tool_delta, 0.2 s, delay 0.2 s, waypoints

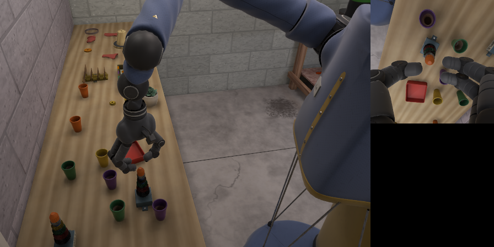R -133 635 641, -3 100 -1, -82 -3 -57, 32, tips 0 -28 158, 15 26 160, -15 26 160. Camera 1556, 0 60 80, 100 -1 0

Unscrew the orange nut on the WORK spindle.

R500500500504500509499t500500500i500500500m500500500
